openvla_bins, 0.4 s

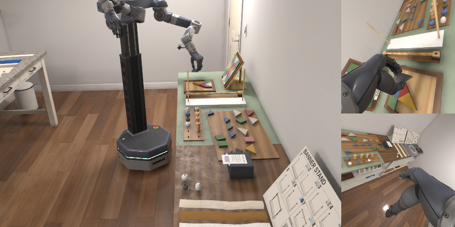R -324 -490 2015, 6 90 43, 49 35 -80, 96, tips 15 -12 123, 21 106 124, 4 106 125, -13 107 122, -28 104 102. L 192 -336 2464, 4 89 46, -66 -32 68, 23, tips 16 -27 124, 23 -66 125, 6 -65 125, -10 -43 56, -22 -42 51. Base. Camera 1009, -4 -89 -46

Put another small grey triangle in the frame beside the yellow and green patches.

128 128 128 128 128 128 255 128 128 128 128 128 128 128 128 128 128 128 128 128 128 128 128 128 128 128 128 128 23 127 128 129 128 128 128 128 128 128 128 128 128 128 128 128 105 174 112
